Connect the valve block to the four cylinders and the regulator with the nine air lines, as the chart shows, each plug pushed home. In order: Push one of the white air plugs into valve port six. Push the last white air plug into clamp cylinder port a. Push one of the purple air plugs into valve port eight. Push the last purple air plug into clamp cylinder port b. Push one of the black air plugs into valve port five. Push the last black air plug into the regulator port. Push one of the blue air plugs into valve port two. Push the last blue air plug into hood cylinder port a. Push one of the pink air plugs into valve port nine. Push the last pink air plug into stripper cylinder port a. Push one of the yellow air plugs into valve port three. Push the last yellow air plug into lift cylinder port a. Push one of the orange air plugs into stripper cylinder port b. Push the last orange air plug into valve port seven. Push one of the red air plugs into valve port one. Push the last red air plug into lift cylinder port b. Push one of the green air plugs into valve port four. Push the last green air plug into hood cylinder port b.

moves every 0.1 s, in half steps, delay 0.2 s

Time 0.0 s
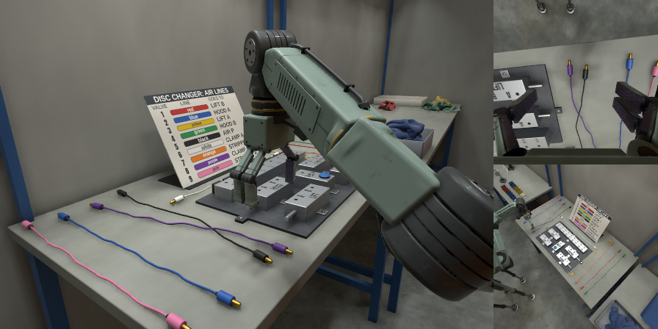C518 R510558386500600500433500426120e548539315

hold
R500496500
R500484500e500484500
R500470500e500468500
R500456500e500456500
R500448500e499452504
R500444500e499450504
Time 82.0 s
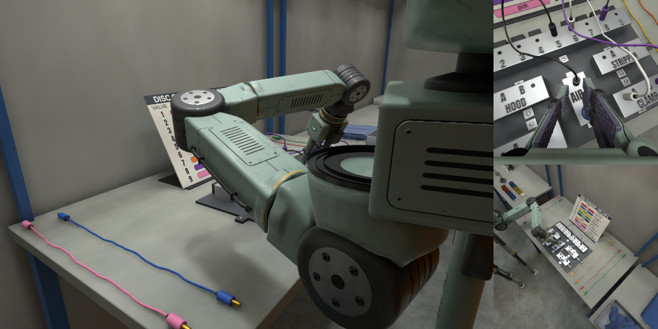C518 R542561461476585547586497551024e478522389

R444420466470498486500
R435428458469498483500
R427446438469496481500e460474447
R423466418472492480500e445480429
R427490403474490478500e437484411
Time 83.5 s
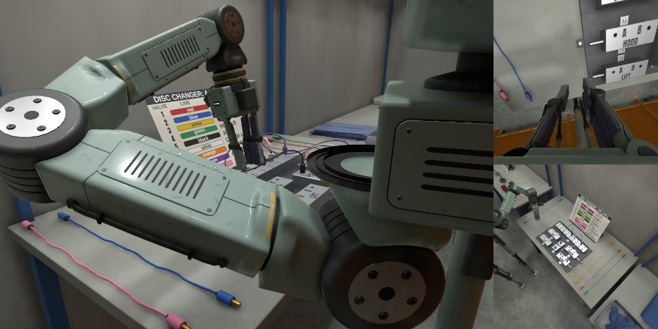C518 R495549393524597495569487571024e445521319

R450544387486492470500e523526362
R462550392487494467500e532524376
R473556396487498463500e540516388
R486556409488502461500e535518413
R498554424489504463500e527520438
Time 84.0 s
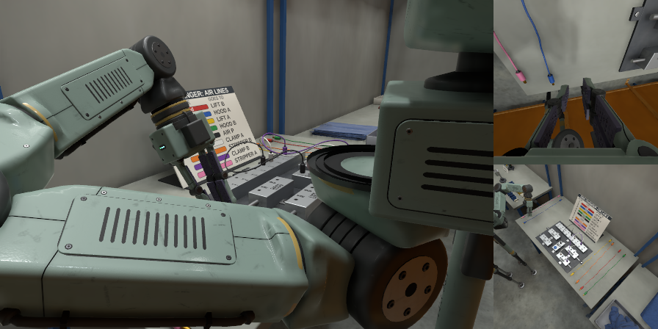C518 R484559368546588488560479577024e452527285

R502548441491506467500e517524459
R504538454493506474500e514512470
R503528468496504481500e510504482
R501518478496502489500e509494488
R500508490499502496500e503498497
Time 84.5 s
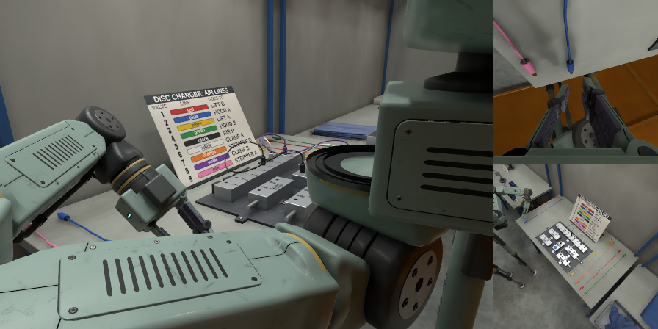C518 R484571351569569480555467577024e457532274

Re503496497
hold
R500500500
hold
hold
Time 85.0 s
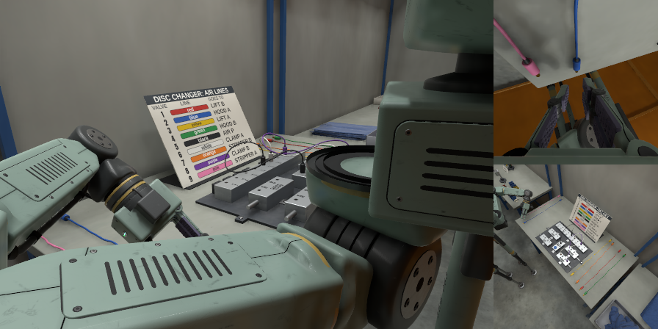C518 R484573349571567479555466576024e457531273

R505520507
R509542514498498500500
R511550517
R511546517500498500500
R508536512
R505524507
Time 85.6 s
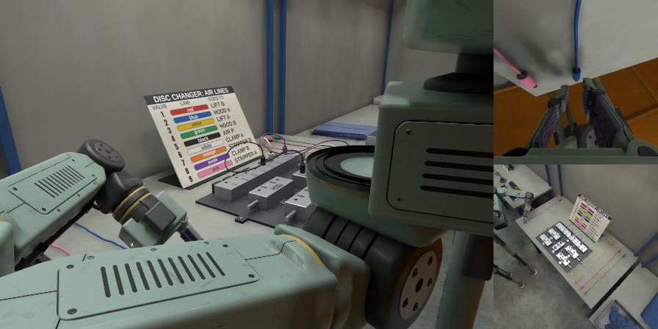C518 R486582352572566479554466577023e455535276

R501512504
hold
R502506502502498500476
hold
hold
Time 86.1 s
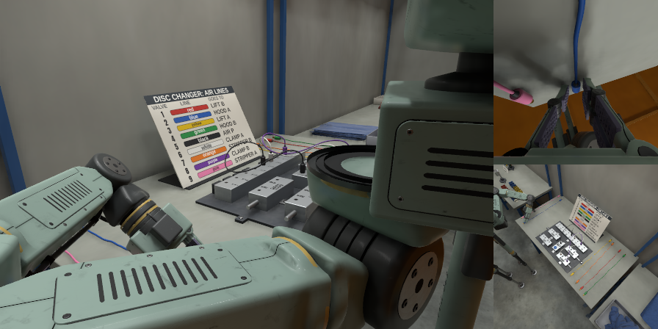C518 R486584353572566479554467577023e454536276

hold
hold
hold
hold
R502502500500500500500
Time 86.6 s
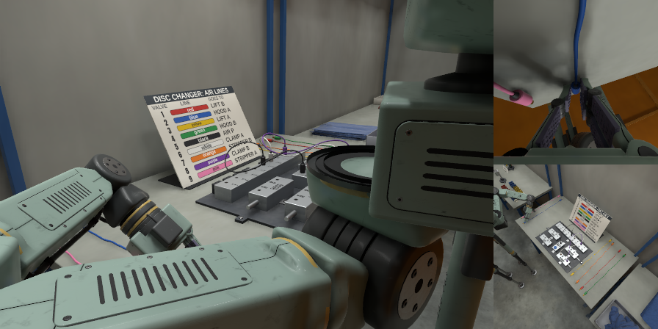C518 R486585353572566479553466578014e454537276

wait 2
R497482495502500502500
R493464492503498505500
R490452500503500505500
R487450514503502503500
R486456528502506500500
